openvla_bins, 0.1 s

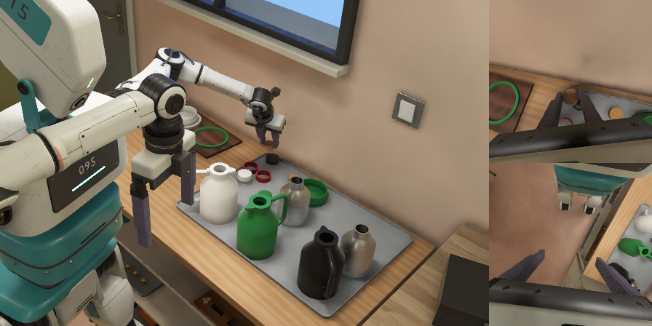R -145 104 1004, -5 81 58, 47 -49 73, 128. L 88 -75 1876, 15 47 87, 91 28 -31, 40. Base. Camera 1107, 5 -81 -58

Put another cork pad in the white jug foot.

128 128 128 128 128 128 255 113 121 137 128 121 123 68 128 128 128
